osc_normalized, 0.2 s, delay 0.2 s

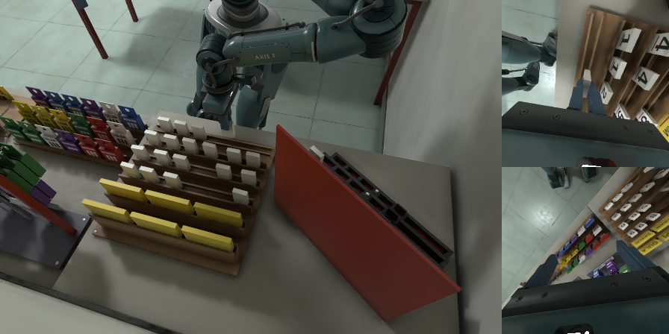R 416 26 374, 0 0 -100, 0 100 0, 110. L 269 316 93, -1 0 -100, 85 53 -1, 10. Base. Camera 548 776 695, -33 -44 -84, -76 65 -4

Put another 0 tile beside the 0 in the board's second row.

[0.000, 0.000, 0.000, 0.000, 0.000, 0.000, -1.00, -0.092, 0.232, 0.149, -0.001, -0.001, -0.145, 1.00, 0.000, 0.000, 0.000]
